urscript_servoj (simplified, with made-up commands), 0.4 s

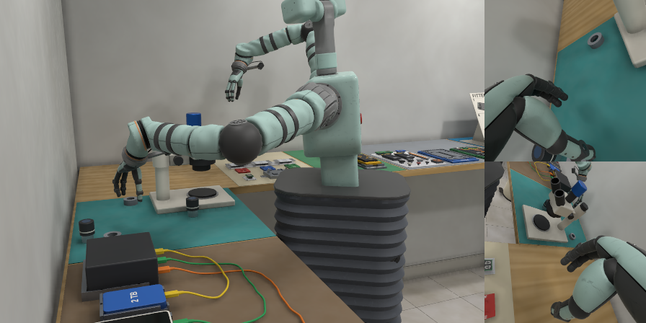R joints -4 141 -6 99 -159 -75 -67, 396 -358 304, 0 0 -100, 31 95 0, 49, tips 1 11 102, 18 73 106, 3 73 105. L joints 43 76 -37 97 100 -61 15, 528 340 106, -1 -1 -100, -87 49 0, 69, tips 13 1 105, 18 -80 105, 3 -80 105. Torso joints 270. Base. Camera -15 1408 464, 21 -95 -23, -98 -21 -1
right: servoj([-0.0739, 2.4526, -0.0981, 1.7221, -2.7829, -1.3085, -1.1713])
right: rq_move(100)
right: set_thumb([0.001, 0.011, 0.102])
right: set_index([0.018, 0.073, 0.106])
right: set_middle([0.003, 0.073, 0.105])
left: servoj([0.7449, 1.3190, -0.6523, 1.6974, 1.7371, -1.0706, 0.2573])
left: rq_move(37)
left: set_thumb([0.013, 0.001, 0.105])
left: set_index([0.018, -0.080, 0.105])
left: set_middle([0.003, -0.080, 0.105])
set_torso([0.270])
set_base([0.000, 0.000, 0.0000])

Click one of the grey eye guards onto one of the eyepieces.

right: servoj([-0.0655, 2.4536, -0.1026, 1.7220, -2.7816, -1.3132, -1.1676])
right: rq_move(102)
right: set_thumb([0.001, 0.012, 0.102])
right: set_middle([0.003, 0.073, 0.106])
left: servoj([0.6761, 1.2102, -0.5830, 1.3793, 1.9099, -1.0766, -0.2183])
left: rq_move(36)
left: set_middle([0.003, -0.081, 0.105])
set_torso([0.269])
set_base([0.000, 0.000, -0.0004])
